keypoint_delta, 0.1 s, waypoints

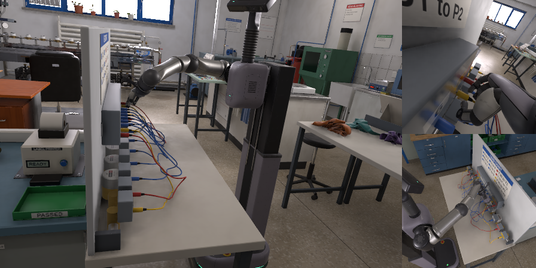R -295 315 1189, -47 88 -11, -22 0 97, 12, tips 14 22 91, 14 57 92, 5 36 62, -8 34 55. Base. Camera 1352, 3 32 95, 99 -10 0

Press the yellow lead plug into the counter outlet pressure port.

R498504500501500496499500504t500500500i500500500m500500500r500500499 B500500500
